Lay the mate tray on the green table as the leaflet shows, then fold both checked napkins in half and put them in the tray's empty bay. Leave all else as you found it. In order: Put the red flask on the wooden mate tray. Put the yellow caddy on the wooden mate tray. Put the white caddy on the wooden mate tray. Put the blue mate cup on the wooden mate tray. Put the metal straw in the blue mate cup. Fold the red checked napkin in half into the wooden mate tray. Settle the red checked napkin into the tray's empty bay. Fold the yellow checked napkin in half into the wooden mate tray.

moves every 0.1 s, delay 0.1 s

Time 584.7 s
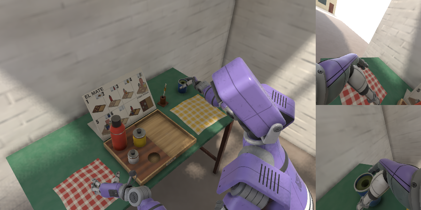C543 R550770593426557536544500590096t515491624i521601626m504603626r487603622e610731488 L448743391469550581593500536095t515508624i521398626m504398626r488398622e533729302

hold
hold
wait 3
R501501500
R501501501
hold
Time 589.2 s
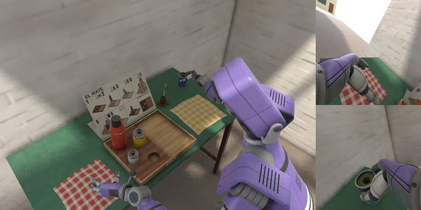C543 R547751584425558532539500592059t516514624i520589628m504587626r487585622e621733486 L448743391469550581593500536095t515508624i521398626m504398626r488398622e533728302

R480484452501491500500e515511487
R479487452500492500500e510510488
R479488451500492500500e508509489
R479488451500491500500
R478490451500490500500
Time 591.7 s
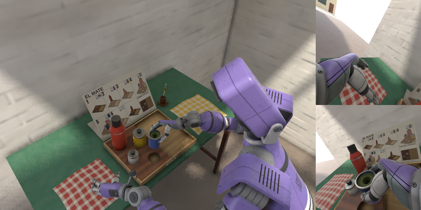C543 R502753449444560443427497568059t514514624i520589628m504587626r487585622e619745472 L448743390469550581593500536095t515508624i521398626m504398626r488398622e533729302

R498518479500491500500
R499512489500495500500
Rt500519497
R500501499500499500500
hold
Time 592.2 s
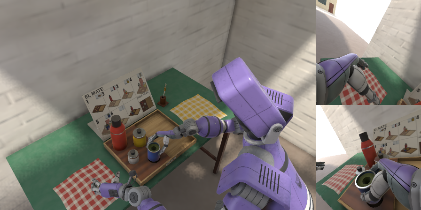C543 R501759441451560437419497559059t515514624i520589628m504587626r487585622e618745472 L448743390469550581593500536095t515508624i521398626m504398626r488398622e533729302

hold
R500501501500500499500
R500502501
R501504500500500499500
R501506500500500499500
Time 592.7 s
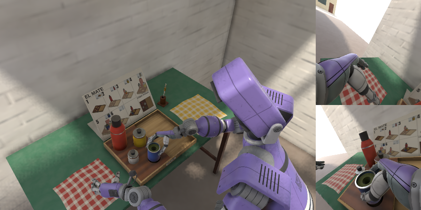C543 R501760441452561436419498559059t515514624i520589628m504587626r487585622e617745472 L448743390469550581593500536095t515508624i521398626m504398626r488398622e533729302

R500511500
R500514500t501519497
R501515500
R501513500
R500508500
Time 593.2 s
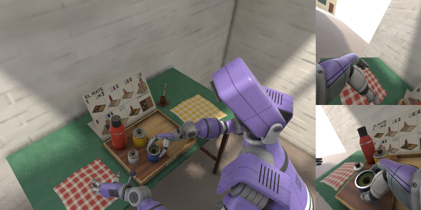C543 R502767441453561436419498559059t515514624i520589628m504587626r487585622e618746470 L448743390469550581593500536095t515508624i521398626m504398626r488398622e533729302

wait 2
Rt500515498i500499500m500488498
Rt500505500m500496500r500499500
Rt500499500i500501500m500501500r500501500
Rt500499500m500501500r500502500
Rt500499500i500502501m500502500r500503500
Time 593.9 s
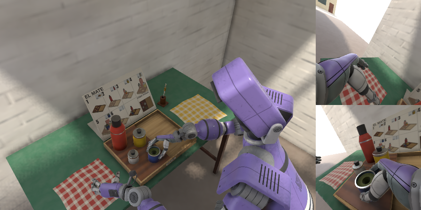C543 R502768441453561436419498559063t516512624i521590627m504589626r487586622e618746470 L448743390469550581593500536095t515508624i521398626m504398626r488398622e533729302

Rt500498500i500503500m500502500r500503500
Rt500493500i500506499m500506500r500507500
Rt499483500i500509498m500509500r500511500
Rt499486500i500510498
Ri500507498
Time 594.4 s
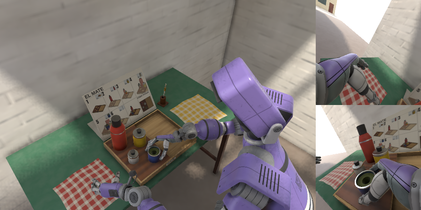C543 R502768441453561436419498559087t515497625i521601626m504597626r487597622e618746470 L448743390469550581593500536095t515508624i521398626m504398626r488398622e533729302

Ri500504499
R502496502
R504492505i500501500
R505489507i500499501
R506487508i500497501
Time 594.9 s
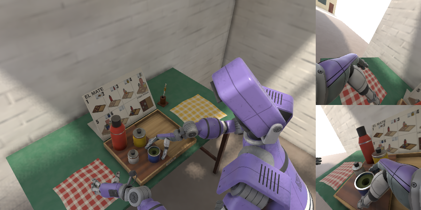C543 R503765443453561437419498559091t515495625i521604625m504598626r487599622e620745472 L448743390469550581593500536095t515508624i521398626m504398626r488398622e533729302

R508481511i500496501
R510476514i500496500m500500499
R511472515
R510473513
R508478510
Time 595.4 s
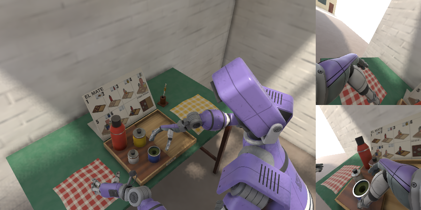C543 R508752450452561437419498559088t515495625i521598625m504598625r487599622e624739480 L448743390469550581593500536095t515508624i521398626m504398626r488398622e533729302

R505485506
R502492503e501493507
hold
hold
hold
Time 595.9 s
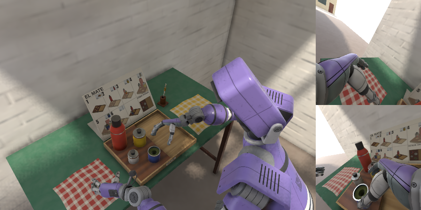C543 R509748451453561436419498559088t515495625i521599625m504598625r487599622e624736483 L448743390469550581593500536095t515508624i521398626m504398626r488398622e533728302

R500500500
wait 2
Rt500498499i501502500m500502500r500493500
Rt500495499i502505499m501504500r501466493
Rt500494499i503506499m502506500r502446470
Rt500494499m502506500r503453453
Rr502477454
Ri500501500r501495474
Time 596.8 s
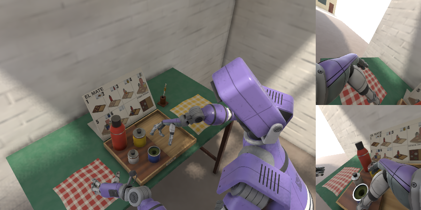C543 R509748451453561436419498559096t515488623i524605624m506605625r490541584e624736483 L448743390469550581593500536095t515508624i521398626m504398626r488398622e533729302

Rr500500491
Rr500500497
R500499504t500505501i500490501m500494500
R500498512499501501500t500511501i500485501m500488500
R498497524497502503500t500511501i500486500m500487500
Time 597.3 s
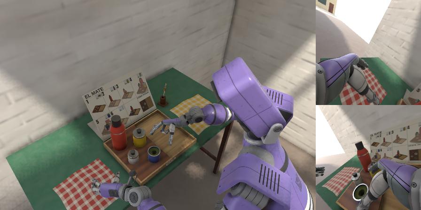C543 R509748453452561436419498559096t515490624i523599625m506603625r490540566e625735484 L448743390469550581593500536095t515508624i521398626m504398626r488398622e533728302

R494498535496503505500t500512500i500489500m500487500
R492502543495504507500t500512500i500487500m500488500
R492507549494507509500t500512500i500487500m500488500
R495510550494509510500t500513500i500489500m500488500
R499514551493511511500t500511500i500495500m500495500
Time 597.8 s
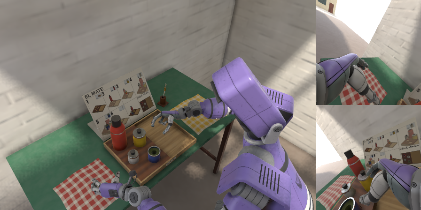C543 R506749474440548436425494566055t515510624i523578625m506582625r490540566e628728490 L448743390469550581593500536095t515508624i521398626m504398626r488398622e533728302

R502515550494513511500t500503500i500498500m500495500
R505515549494514510500t500503500m500497500
R508514549494514510500t501500500i500499500m500499500
R512513550495515510500t501509499i500495499m500497499r500500498
R514512545495515509500t501500500i501500500m501500500r500501500
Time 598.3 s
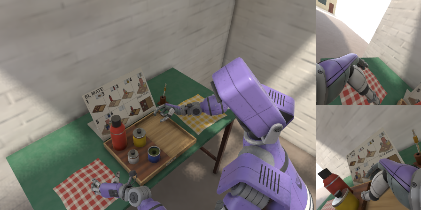C543 R507755501419528449444490583042t515517624i523574625m506576625r490540566e627719497 L448743390469550581593500536095t515508624i521398626m504398626r488398622e533728302

R516511543495515508500t500507499i500497499m500496499r500500499
R518508542495515508500t500498501i500502501m500500501r500500501
R521507542495516508500
R524504543495516508500
R526502542495516508500t500499500i500501500
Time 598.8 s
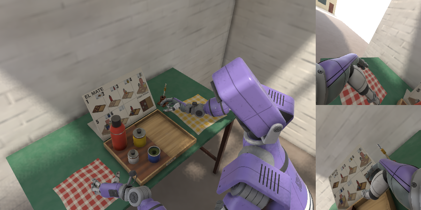C543 R517759526405511472471492595039t515520625i524574626m506574625r490540566e630723494 L448743390469550581593500536095t515508624i521398626m504398626r488398622e533728302

R528499540496516507500
R531497539496516507500
R532494536496515506500
R531491533496514505500
R525490526497512505500
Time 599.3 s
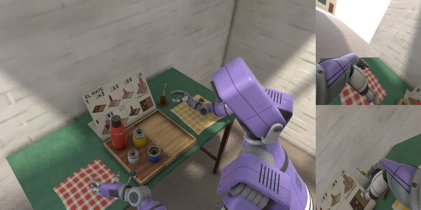C543 R533757548400497500500497600040t515519625i524574626m506574625r490540566e635723492 L448743390469550581593500536095t515508624i521398626m504398626r488398622e533728302

R517493518498508504500
R510496511499505502500
R504498505
R500500501500501500500
hold
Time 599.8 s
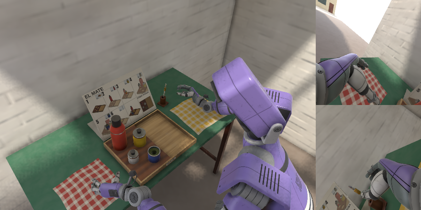C543 R540754555401493510510500599040t515519625i524574626m506574625r490540566e637723492 L448743390469550581593500536095t515508624i521398626m504398626r488398622e533728302

hold
R493499501
R485499501
R475499502e480507500
R469498504e473508500
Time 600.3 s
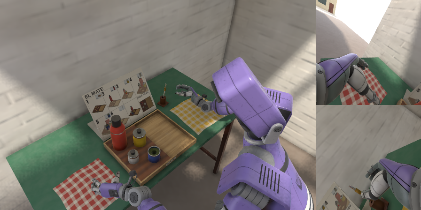C543 R535754556401493511511500599040t515519625i524574626m506574625r490540566e632725491 L448743390469550581593500536095t515508624i521398626m504398626r488398622e533729302

R466497505501500500500e470509499
R469499503e471508498
R476499502
R483498502
R491500501
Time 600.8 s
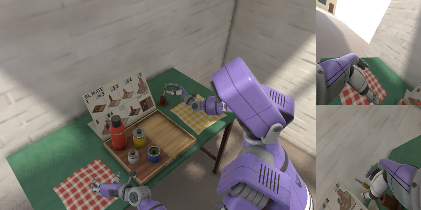C543 R520753558401493510510499599040t515519625i524574626m506574625r490540566e618729490 L448743390469550581593500536095t515508624i521398626m504398626r488398622e533728302

hold
hold
hold
Rt500503500i500497500m500497500
Rt500506500i500494500m500495500
Rm500495500
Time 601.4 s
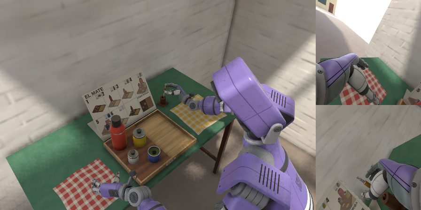C543 R518753558401493511511499599035t515522625i524572626m506572626r490540566e618729490 L448743390469550581593500536095t515508624i521398626m504398626r488398622e533729302

Rt500505500i500494500m500495500
Rt500505500i500494500m500495500
Ri500494500m500495500
Rt500505500i500494500m500494500
Rt499505500i500494500m500494500
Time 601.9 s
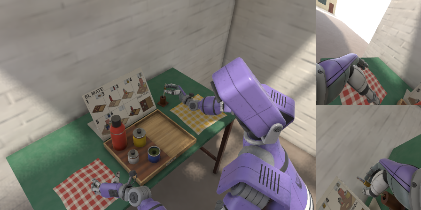C543 R518753558401493511511499599019t516529625i524562626m506564626r490540566e618729490 L448743390469550581593500536095t515508624i521398626m504398626r488398622e533729302

Rt499505500i500494500m500494500
Rt500505500i500494500m500494500
Rt500505500i500494500m500494500
Rt500500499i500499499m500497499
Rt501507498i499496498
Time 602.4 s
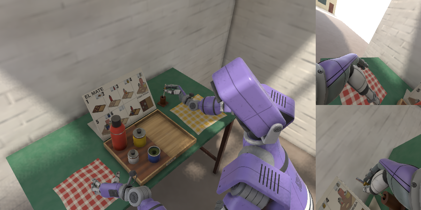C543 R518753558401493511511499599009t515532625i524556626m506557626r490540566e618729490 L448743390469550581593500536095t515508624i521398626m504398626r488398622e533729302

Rt501514495i498494497m500496497r500500497
R500499500t502518495i498493498m500494497
R501494500t502516495r500500497
R502488500i499492497r500500497
R502483500m499493496
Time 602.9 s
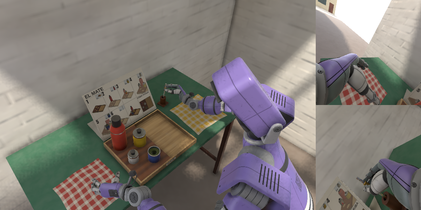C543 R519750558401493511511499599007t515535624i524557626m507557626r490540562e619728491 L448743390469550581593500536095t515508624i521398626m504398626r488398622e533729302

R502478500r500500497
R502474499
R503472499r500501497
R503477499
R502483500
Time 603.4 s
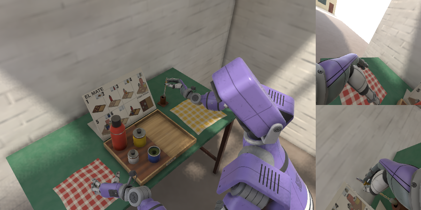C543 R520738557401493511511499599007t515535624i525556626m506557625r490541558e626725493 L448743390469550581593500536095t515508624i521398626m504398626r488398622e533728302

R500491500r500501498
R500497500
hold
hold
R497496494500498500500
R494492487500494500500e505492505
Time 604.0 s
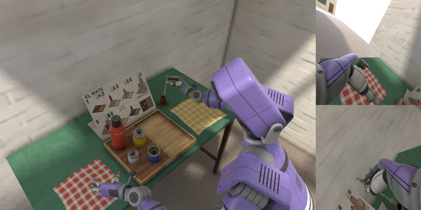C543 R520735557401493510510499599007t515535624i525556626m506557625r490542556e627724493 L448743390469550581593500536095t515508624i521398626m504398626r488398622e533729302

R490492476500490499500
R487493465501487499500
R485496456500485499500
R485496454500485499500
R485497451500484498500
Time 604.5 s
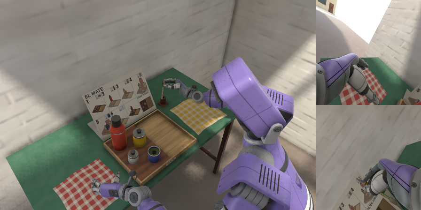C543 R514732539401495489489499599007t515535624i525556626m506557625r490542556e631721495 L448743390469550581593500536095t515508624i521398626m504398626r488398622e533729302

R487496451500484498500
R488496449501484499500
R489496449501484499500e501499501
R490496450500484499500
R491494450500485499500
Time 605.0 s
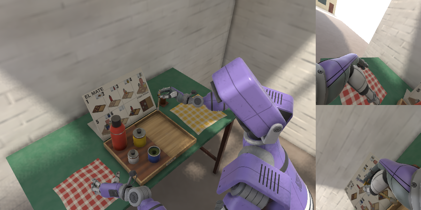C543 R507730511408498461461499592007t515535624i525556626m506557625r490542556e632720495 L448743390469550581593500536095t515508624i521398626m504398626r488398622e533729302

R492494448500485499500
R492493450500485499500
R492494448500484499500e493499502
R493494448500484499500e490495504
R494495449500484498500e489496504
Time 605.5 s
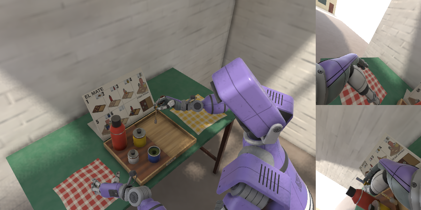C543 R504727483422499437437500578007t515535624i525556626m506557625r490542556e629721495 L448743390469550581593500536095t515508624i521398626m504398626r488398622e533728302

R495495448500484498500e486495505
R495497447500484499500e481491509
R494498449501485499500e477487510
R494502452501485499500e474486510
R495505458500487499500e473487508
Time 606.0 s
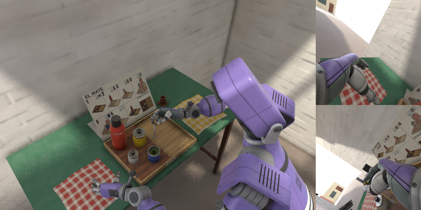C543 R501726455443501418418502557007t515535624i525556626m506557625r490542556e618717499 L448743390469550581593500536095t515508624i521398626m504398626r488398622e533728302

R497509469500490499500
R498509481500494500500
R499507491500497500500
hold
hold
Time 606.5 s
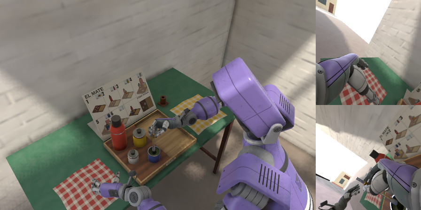C543 R501730442454501411411502546007t515535624i525556626m506557625r490542556e611714500 L448743390469550581593500536095t515508624i521398626m504398626r488398622e533729302

R500502500501500499500
R500504500
R500506500
R500508500500500499500
R500512500
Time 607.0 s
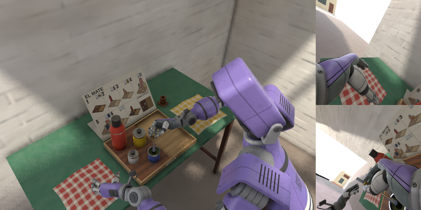C543 R501732442454502411411503546007t515535624i525556626m506557625r490542556e611714500 L448743390469550581593500536095t515508624i521398626m504398626r488398622e533729302

R500517500
R500520500
R500520500
R500521500
R500521500
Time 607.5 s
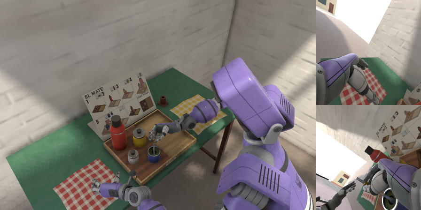C543 R501742442454502411411504546007t515535624i525556626m506557625r490542556e608716498 L448743390469550581593500536095t515508624i521398626m504398626r488398622e533729302

R500519500
R500516500
R500509500t503515495i497491497m500494498r500501500
hold
hold
